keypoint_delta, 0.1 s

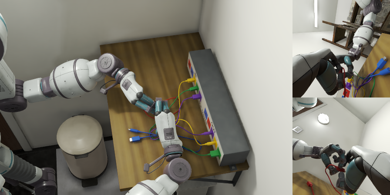R 38 1093 742, -13 39 91, -5 -92 38, 9, tips 24 38 133, 26 82 134, 9 54 90. L 30 1091 729, 79 52 -33, -11 65 75, 1, tips 24 -43 133, 27 -72 136, 9 -56 79. Base. Camera 1205, -1 81 59, 100 1 0

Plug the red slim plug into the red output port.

R505500501500496502500504498t500500500i500498501m500500502 L500500500500497496499503503t501495498i501504498m500500500 B500500500
